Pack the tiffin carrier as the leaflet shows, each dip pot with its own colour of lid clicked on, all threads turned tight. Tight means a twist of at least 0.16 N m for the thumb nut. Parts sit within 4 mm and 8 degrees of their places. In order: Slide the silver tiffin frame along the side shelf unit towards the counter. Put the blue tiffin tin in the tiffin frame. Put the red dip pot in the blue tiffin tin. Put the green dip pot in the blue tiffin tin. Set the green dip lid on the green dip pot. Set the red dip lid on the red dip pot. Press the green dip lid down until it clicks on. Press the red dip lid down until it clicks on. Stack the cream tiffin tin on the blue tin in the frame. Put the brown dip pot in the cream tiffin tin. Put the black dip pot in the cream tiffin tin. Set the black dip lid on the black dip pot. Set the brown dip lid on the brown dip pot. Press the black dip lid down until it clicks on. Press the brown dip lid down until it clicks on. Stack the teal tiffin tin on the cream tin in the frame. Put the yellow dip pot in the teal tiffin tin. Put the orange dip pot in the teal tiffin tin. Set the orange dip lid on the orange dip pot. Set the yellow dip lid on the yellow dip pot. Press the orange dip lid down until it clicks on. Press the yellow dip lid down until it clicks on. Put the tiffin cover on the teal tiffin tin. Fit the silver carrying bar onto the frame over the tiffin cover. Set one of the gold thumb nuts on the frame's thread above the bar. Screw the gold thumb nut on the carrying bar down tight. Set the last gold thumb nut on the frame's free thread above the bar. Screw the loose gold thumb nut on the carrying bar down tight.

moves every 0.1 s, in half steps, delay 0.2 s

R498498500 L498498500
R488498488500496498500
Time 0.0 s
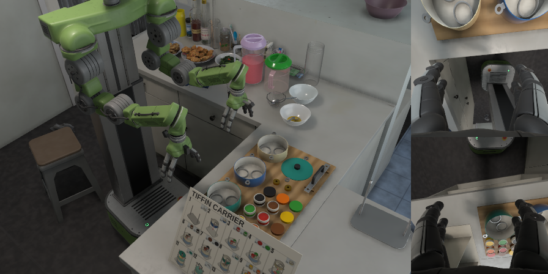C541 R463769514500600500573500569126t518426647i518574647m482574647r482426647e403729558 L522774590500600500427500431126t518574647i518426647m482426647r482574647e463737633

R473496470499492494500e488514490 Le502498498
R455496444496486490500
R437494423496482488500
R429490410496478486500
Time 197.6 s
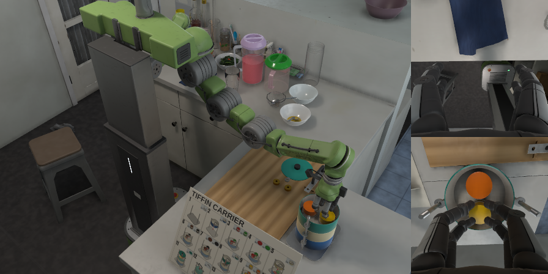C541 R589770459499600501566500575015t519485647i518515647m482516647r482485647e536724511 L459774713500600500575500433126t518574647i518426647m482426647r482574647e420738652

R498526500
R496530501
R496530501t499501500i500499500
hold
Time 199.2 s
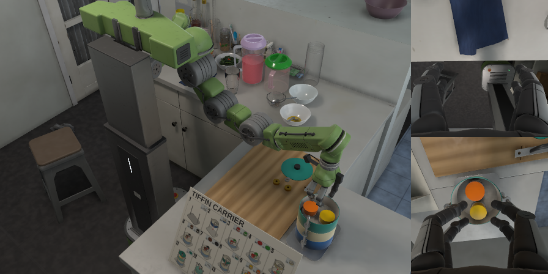C541 R584758468501600499576500565041t519472646i518529646m482529646r482471646e532724518 L458774713500600500575500433126t518574647i518426647m482426647r482574647e420739652

R480530617502548502500
R491542619502554502500
R499552618502556502500
R504558615502558502500e474542565
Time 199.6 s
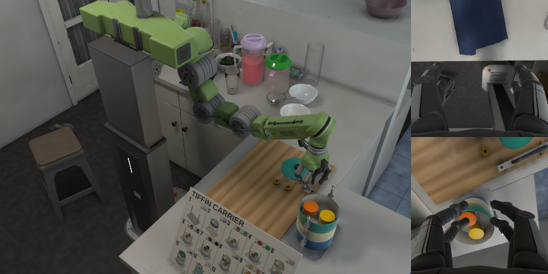C541 R580762487501600499591500542041t519472646i518528646m482529646r482471646e525727530 L459774713500600500575500433126t518574647i518426647m482426647r482574647e420739652

R506560612502558502500e473536561
R508560612502558500500e473534557
R508560612502558500500e474534553
R507560610502558500500e477538548 Le500498500
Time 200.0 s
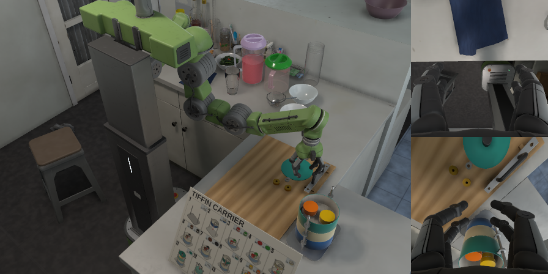C541 R582776513500600499600500498041t519472646i518528646m482529646r482471646e517738547 L459774713500600500575500433126t518574647i518426647m482426647r482574647e420739652

R509560608502560500500
R511562606502558500500
R513558595502552498500
R513552581502544498500
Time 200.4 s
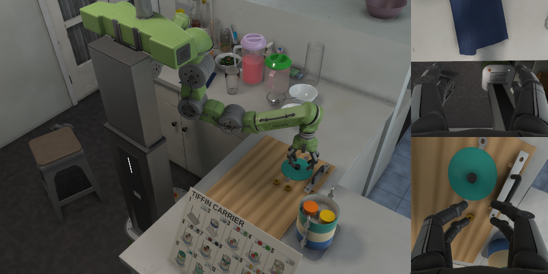C541 R584788536499600499591501458041t519472646i518528646m482529646r482471646e514747556 L458774713500600500575500433126t518574647i518426647m482426647r482574647e420738651

R511538555502532500500
R505522534502520500500
R501510516
hold
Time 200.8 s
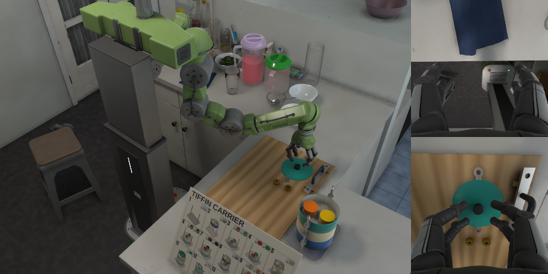C541 R587797548499600500578501437041t519472646i518528646m482529646r482471646e514754560 L459774713500600500575500433126t518574647i518426647m482426647r482574647e420738651

hold
hold
hold
hold
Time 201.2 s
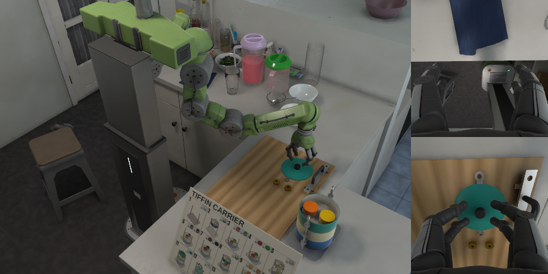C541 R587797549499600500577501437041t519472646i518528646m482529646r482471646e514755560 L459774713500600500575500433126t518574647i518426647m482426647r482574647e420738651

R500498498
hold
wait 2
R498516500
R498532500e492508501
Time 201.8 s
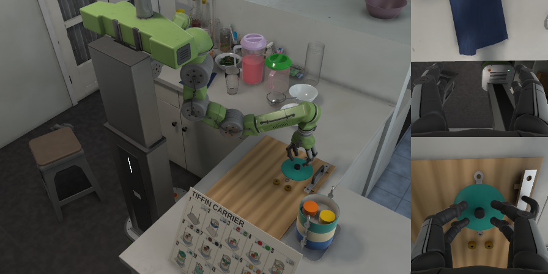C541 R587797549499600500577501437041t519472646i518528646m482529646r482471646e514755560 L459774713500600500575500433126t518574647i518426647m482426647r482574647e420738651

R498534500e492508501
R498526498e494510501 Le500498500
R498514498
hold
